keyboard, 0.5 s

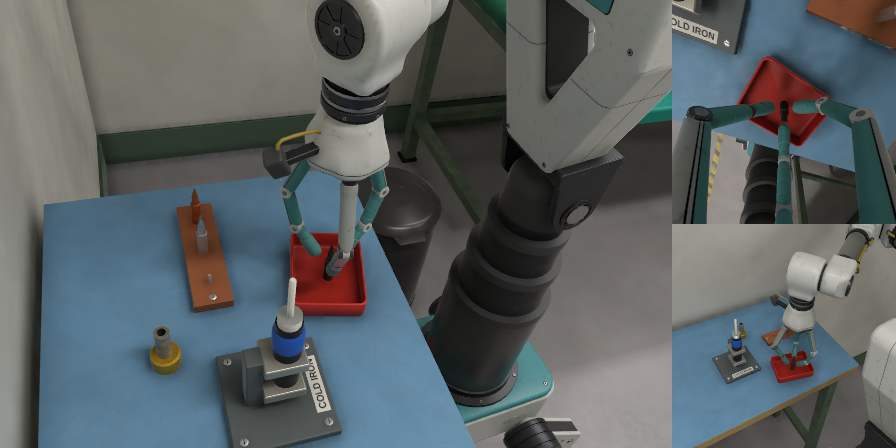R 47 518 461, 0 100 0, -12 0 99, 25, tips 0 -19 199, 16 9 199, -16 9 199. Camera 565, 7 71 70, 99 -10 0

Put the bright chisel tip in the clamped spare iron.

> a54 r44 w9 e9 x1
